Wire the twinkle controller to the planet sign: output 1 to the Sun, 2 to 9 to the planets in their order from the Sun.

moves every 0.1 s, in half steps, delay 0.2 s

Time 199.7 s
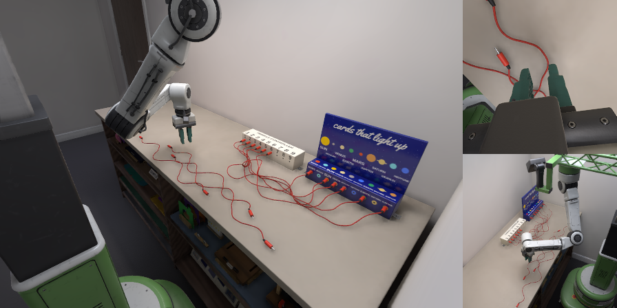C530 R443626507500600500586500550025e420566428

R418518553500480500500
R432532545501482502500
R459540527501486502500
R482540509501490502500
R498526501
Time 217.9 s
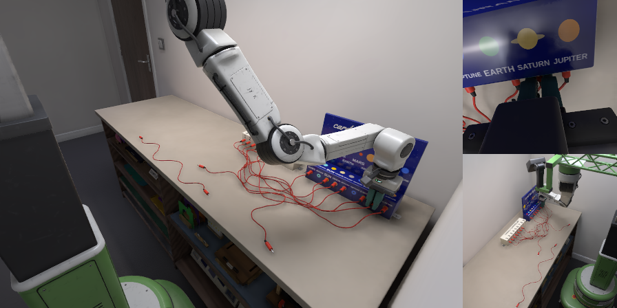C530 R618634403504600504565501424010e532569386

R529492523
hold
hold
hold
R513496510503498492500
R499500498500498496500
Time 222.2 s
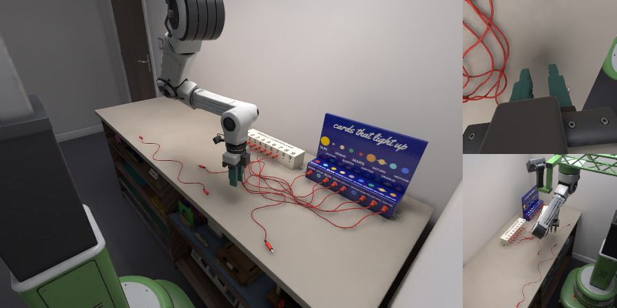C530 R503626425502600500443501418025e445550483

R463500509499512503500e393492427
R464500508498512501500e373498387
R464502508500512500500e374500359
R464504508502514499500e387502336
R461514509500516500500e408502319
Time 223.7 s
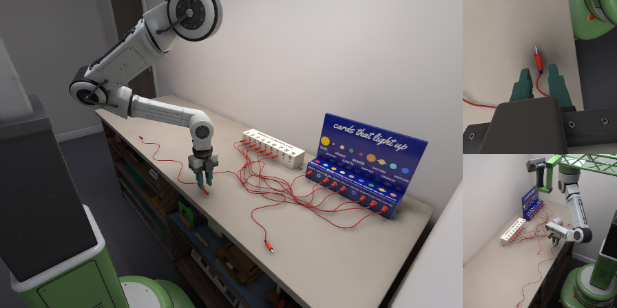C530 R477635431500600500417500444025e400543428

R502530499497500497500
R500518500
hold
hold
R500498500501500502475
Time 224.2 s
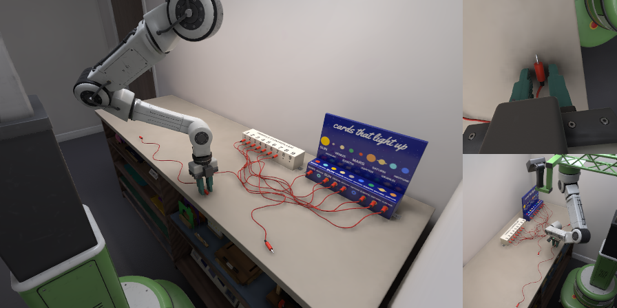C530 R477642431503600495417500444025e402544429

hold
R500500500500500500500
hold
hold
hold
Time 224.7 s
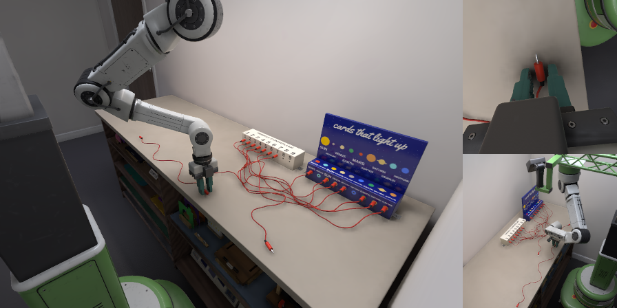C530 R477642432503600496417500444019e402544430

hold
hold
R500478500500498500500
R502454499500494500500
R515436500500482500500
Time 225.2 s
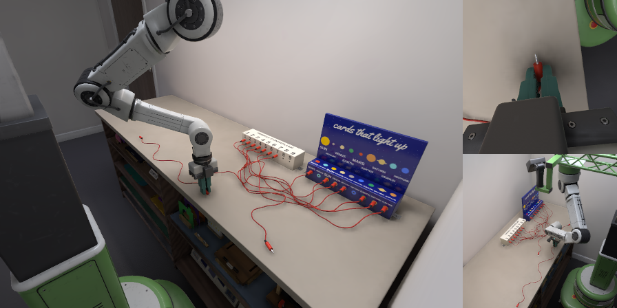C530 R477641432503600496417500444010e401544429

R530430501500470500500
R553444502500464500500
R571464504500462500500
R584484505500460500500
R588494504500460500500
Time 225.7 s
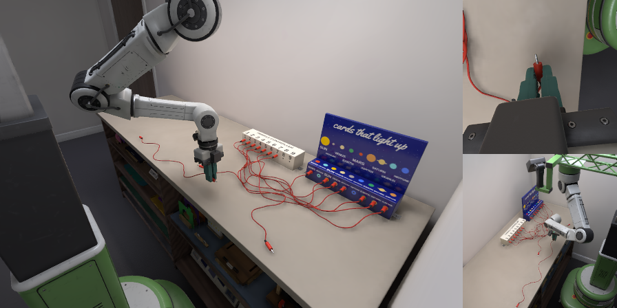C530 R485627432504600496432500427010e401545424

R588498504500460500500
R586500504500460500500
R586500504500462500500
R588500505500462500500
R588500505500460500500
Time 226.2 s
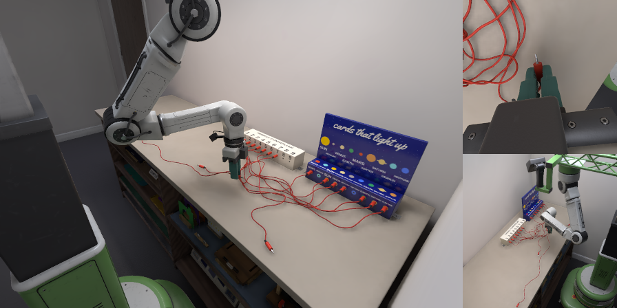C530 R510626433505600498466500406010e425571416

R586498504500460500500
R586498504500462500500
R586498504500462500500
R586500504500460500500
R586500504502460499500
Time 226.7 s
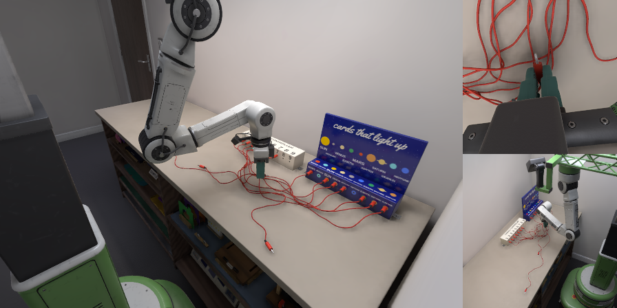C530 R533626434506600500501500400010e450584415

R586500504502462499500
R586498504500462500500
R586498504500460500500
R587500506500460500500
R585506507499460498500
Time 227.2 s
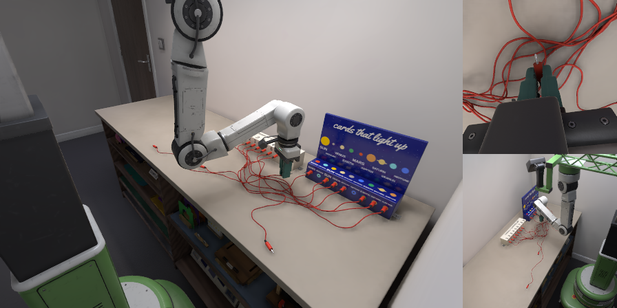C530 R553626435505600502533500406010e468589416

R582514510499462498500
R574524513502468499500
R567530516502474499500
R548530513499484498500
R530524511
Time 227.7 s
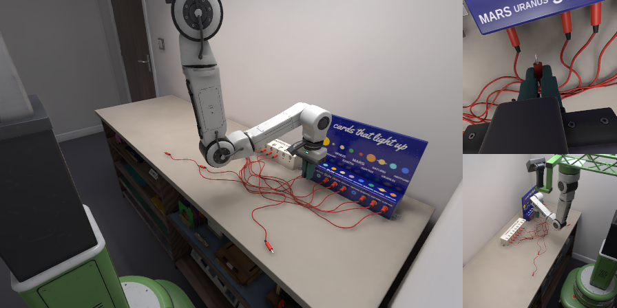C530 R576630438504600504564501423010e492589420

R514512507
R505504502
hold
hold
hold
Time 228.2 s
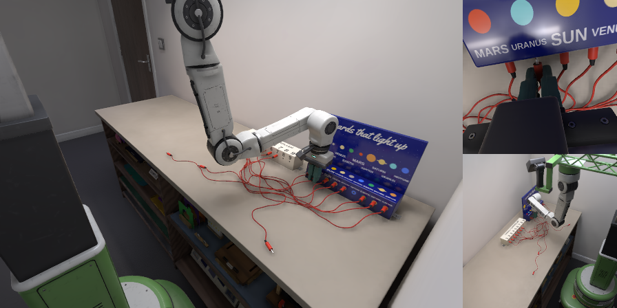C530 R580634439505600504566500425010e496588420

R503498503
R507498508
R512498513502500499500
R514498514
R520498518503500497500
R526494522504500494500
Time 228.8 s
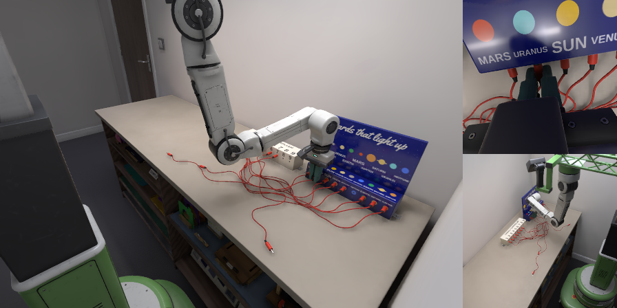C530 R582634441504600504566500424010e498588421

R523494521506500493500
R523492519506500493500
R523492519
hold
R523492519506500489500
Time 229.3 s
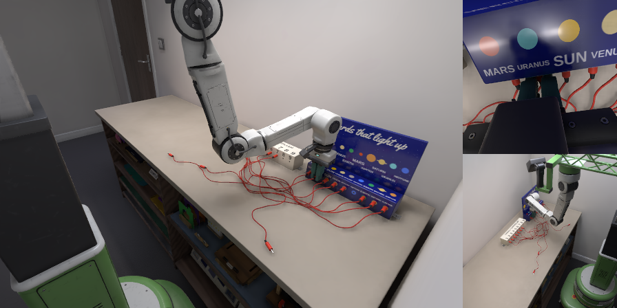C530 R584634443504600504565501424010e500587421

hold
hold
R510496509502500495500
R500498500499500498500
R499500496500500500500
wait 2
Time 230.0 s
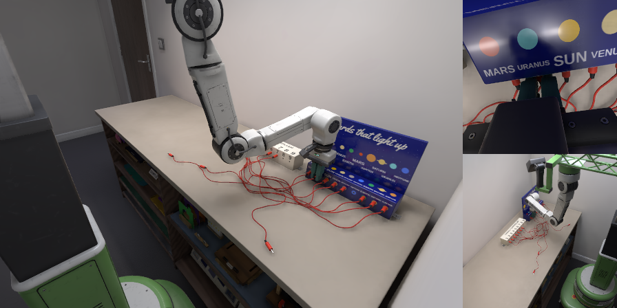C530 R584634443504600504565500424010e500587422

R497500499498500501500
hold
R497500499498500501515
hold
hold
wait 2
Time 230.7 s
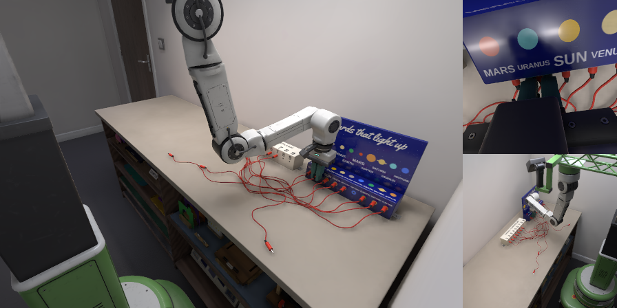C530 R584634442504600504565500424010e500587422

hold
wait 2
R499498498500500500500
hold
R500500500
hold
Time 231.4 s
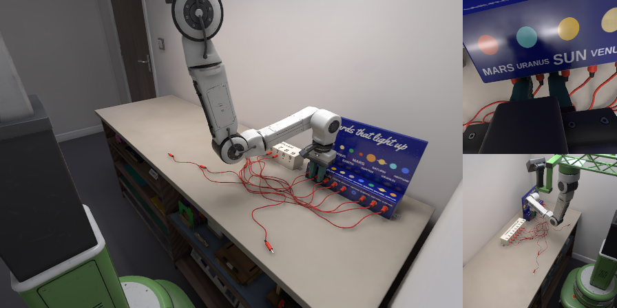C530 R584634442504600503565500424025e500587421

hold
hold
R487484490
R472470483500498500500
R443462486500490500500
R417462497500480500500
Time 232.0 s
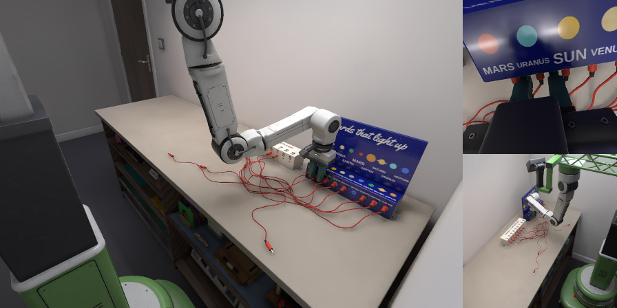C530 R582632441504600503565500424025e497588421

R401474516498474501500
R396490531499470503500
R393498541499468503500
R394500543500468500500
R395500544498468501500
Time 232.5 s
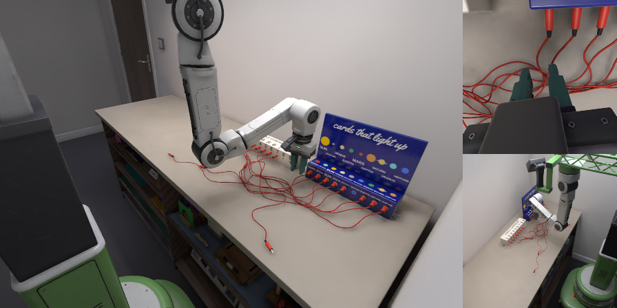C530 R559626444503600504579500439025e478590417

R395500544499468503500e428492482
R396500542499468503500
R396500542500470500500
R395500544500468500500
R394500543498468501500
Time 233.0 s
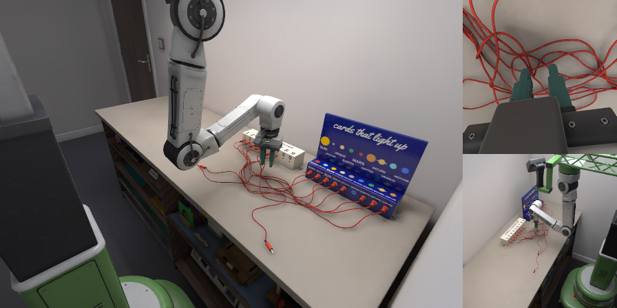C530 R534626455501600503593500462025e462588413

R396500542498468501500
R396500542499470503500
R395500544501470502500
R395500544500468500500
R394500543500468500500e489494483
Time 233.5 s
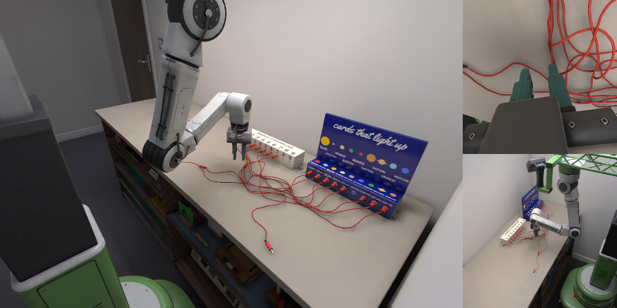C530 R504626468500600502600500492025e450584403

R396500542498468501500e494498491
R396500542498468501500
R397500544500468500500
R396500542500468500500
R396500542501468502500
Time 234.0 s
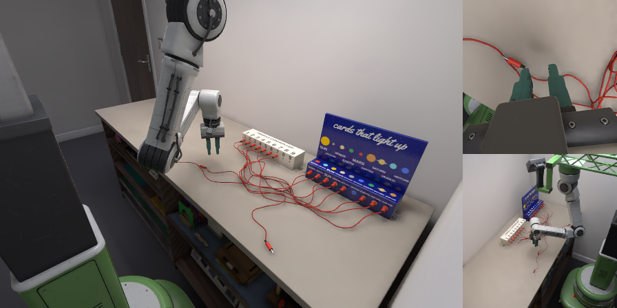C530 R476626479500600501598500522025e450584401

R395500544499470503500
R397500544498470501500
R410500538500472500500
R423500533501476502500e546512555
R431500532501480502500e571512570
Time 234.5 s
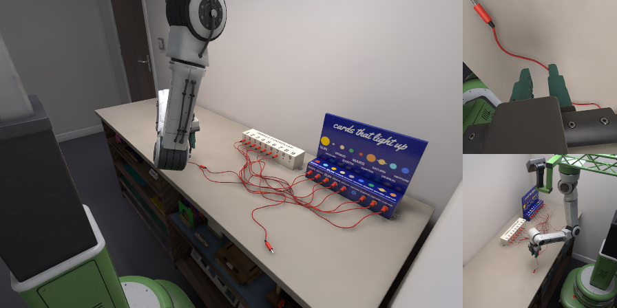C530 R452626490500600500589500546025e458587408

R443510525501482502500e612510591
R457522517499484503500e618500595
R459524516499484503500
R465526516499486503500
R480532510499488503500
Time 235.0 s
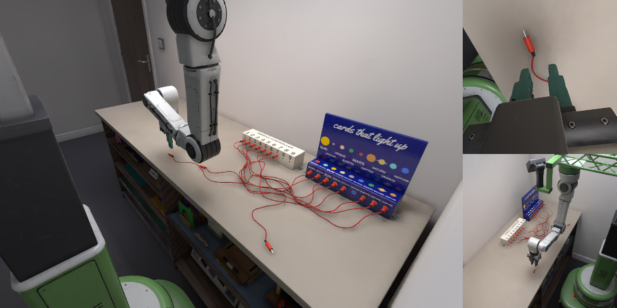C530 R435628496501600500579499562025e481589428

R493528505501492502500
hold
hold
hold
hold
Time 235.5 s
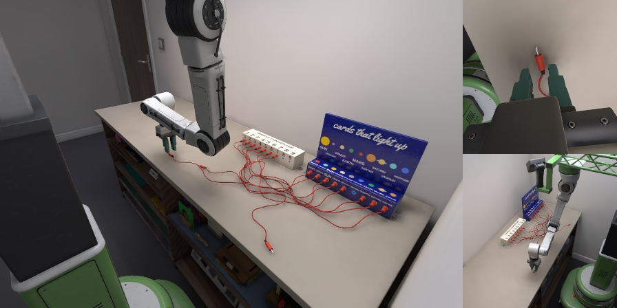C530 R430635498500600500573500569025e485588435

hold
R502516499500494500500
R503534501500488500500
R503538501500490500500
R502530499
R499516498
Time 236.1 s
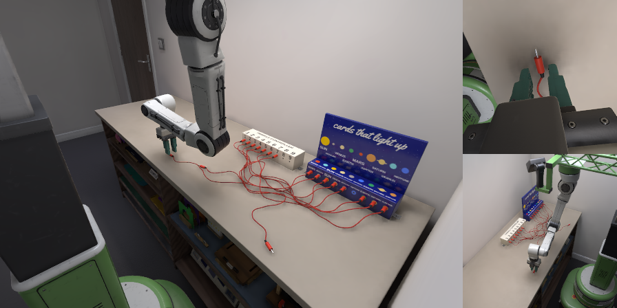C530 R431639498500600500569500572025e485588434

hold
R501500502500500500500
R501500502500500500475
hold
hold
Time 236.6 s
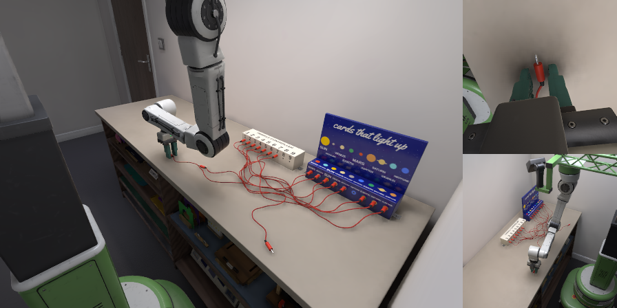C530 R431642498500600500568500573025e485588433

hold
hold
hold
hold
hold
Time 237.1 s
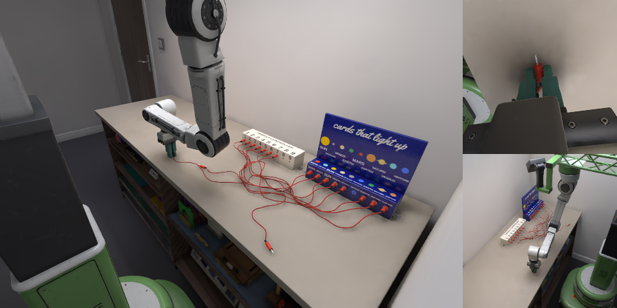C530 R431642498500600500568500573010e485588433

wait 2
R499480498
R502458499500504500500
R514436497500514500500e501500497
R527428493500524500500e490504480
R541444490500526500500e452508444
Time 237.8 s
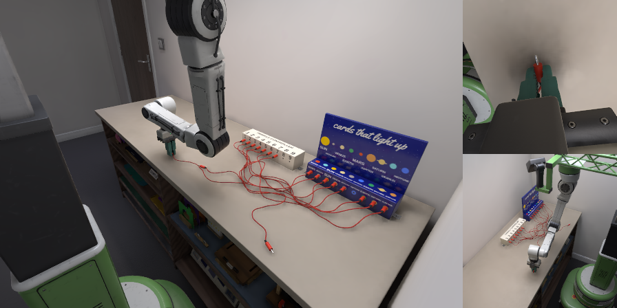C530 R431638498500600500569500572010e485588433

R549468487500526500500e406506417
R554482485499524498500e394498420
R567492479499526496500e408492431
R584496479499532498500
R593502473499536498500
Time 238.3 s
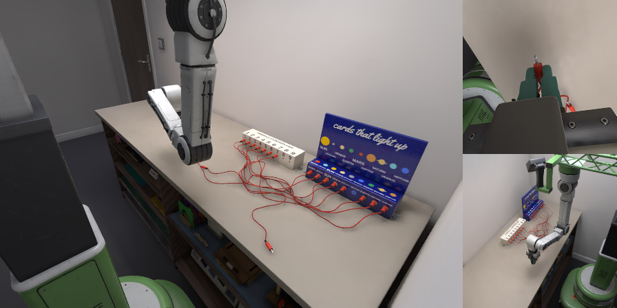C530 R443626495499600500584501554010e465588416

R597502472499536498500
R597502474499536498500
R598502476499538498500
R596500476499538498500
R595500475499538498500
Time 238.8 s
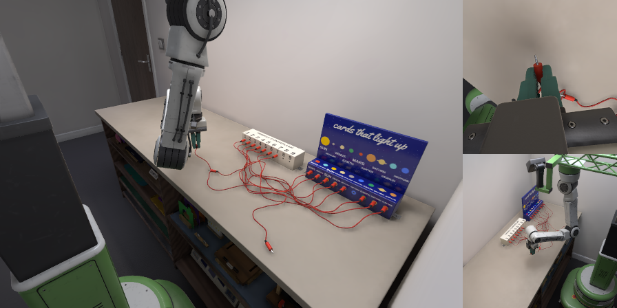C530 R467626489499600500597501524010e455586408

R595500475499536498500
R594500475500536500500
R594500477500538500500
R594500477500538500500
R594498477499536498500
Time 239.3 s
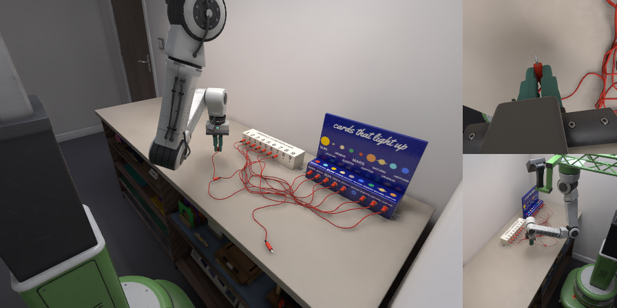C530 R489626483500600500600500493010e454586409

R594498477499536498500
R594500475500536500500
R594500475500538500500
R594498475500538500500
R594498477500536500500
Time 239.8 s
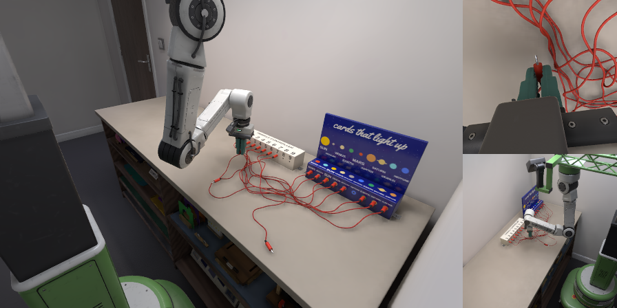C530 R517626476500600500590500457010e463588416

R596504481500536500500
R595512485499536498500
R584522494499532498500
R571530504502524499500
R551532510502512499500
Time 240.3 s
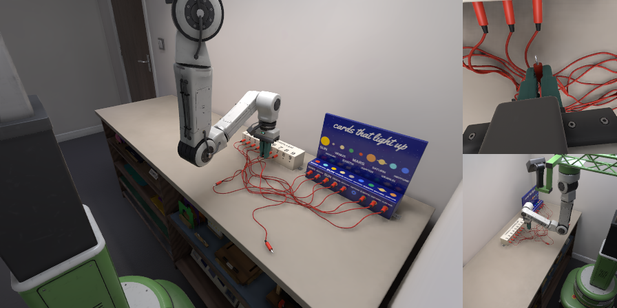C530 R539627471500600500574500432010e475589420

R534526510
R518514508
hold
R500500500500500500500
hold
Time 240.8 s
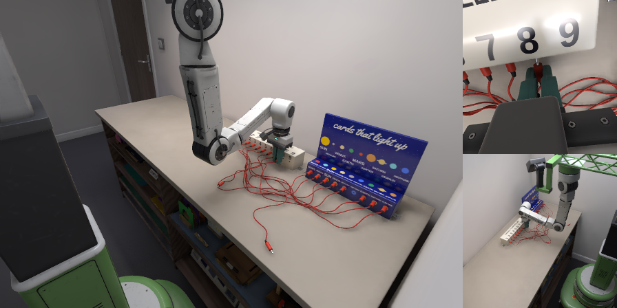C530 R552634472500600500566500425010e485589422

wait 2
R504500505
R510500509
R513498512501500497500
R514498514
R519496516503500497500
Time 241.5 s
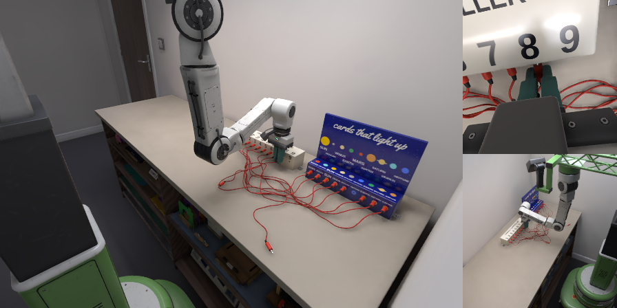C530 R552634473500600500566500424010e486589423

R523496519505500496500
R523494519506500493500
R522494517506500493500
R522492517
hold
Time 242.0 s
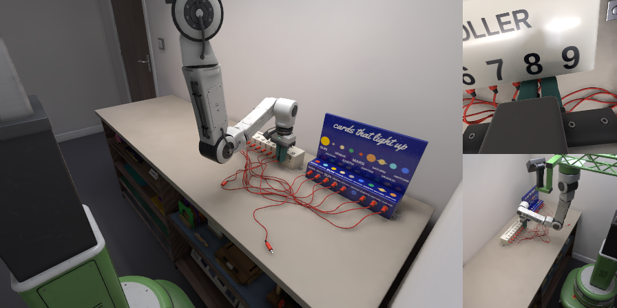C530 R555634476501600500565500424010e490589423

R522494517507500491500
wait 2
R510496509505500496500
R500500500500500500500
R497500499
R497500499
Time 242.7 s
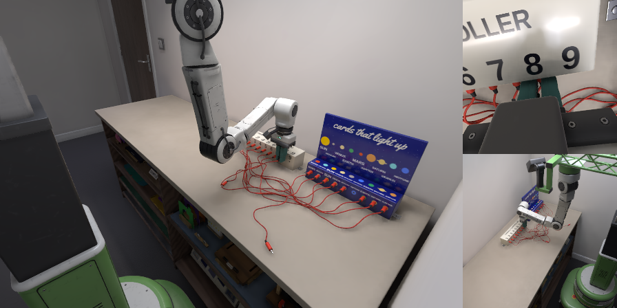C530 R555634476500600500565500424010e490589424

hold
hold
R497500499501500502515
hold
hold
hold
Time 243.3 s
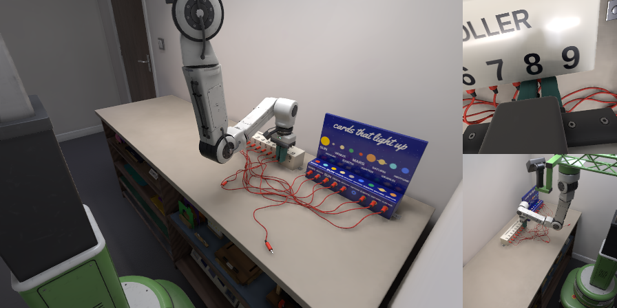C530 R555634476500600501565500424010e490589423

hold
hold
hold
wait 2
R490486491
R479474480500502500500
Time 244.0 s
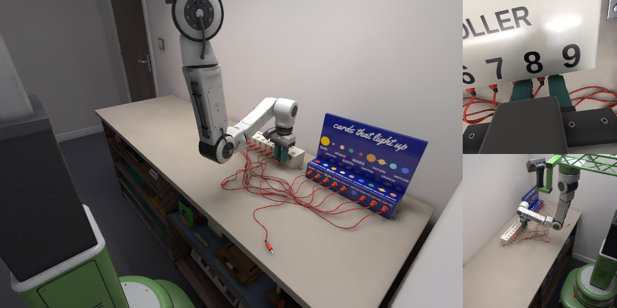C530 R555634476500600500565500424025e490589423

R474472478500514500500
R475478480498528501500
R474484483498536501500
R475486482500538500500
R474488484500538500500
